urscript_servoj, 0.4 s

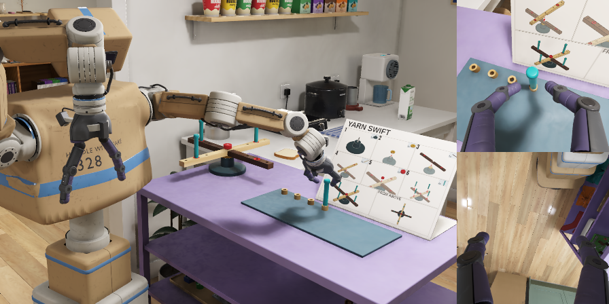R joints 159 21 -137 90 -81 59 48, 373 -290 326, 0 0 -100, 0 100 0, 126, tips 0 -74 146, 0 74 147. L joints 101 -13 115 57 34 48 27, 519 522 116, -6 69 -72, 100 9 0, 35, tips 0 26 146, 0 -26 147. Torso joints 432. Base. Camera 1128 -962 705, -52 80 -30, 83 55 1
servoj([2.7669, 0.3605, -2.3953, 1.5762, -1.4074, 1.0251, 0.8339]) # right
rq_move(0) # right
set_thumb([0.000, -0.074, 0.146]) # right
set_index([0.000, 0.074, 0.147]) # right
servoj([1.7618, -0.2339, 2.0070, 0.9934, 0.5856, 0.8435, 0.4626]) # left
rq_move(184) # left
set_thumb([0.000, 0.026, 0.146]) # left
set_index([0.000, -0.026, 0.147]) # left
set_torso([0.432])
set_base([0.000, 0.000, 0.0000])

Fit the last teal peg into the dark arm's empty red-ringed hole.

servoj([1.7005, -0.1717, 2.0013, 0.9495, 0.5578, 0.8005, 0.4562]) # left
rq_move(183) # left
set_index([0.000, -0.026, 0.146]) # left
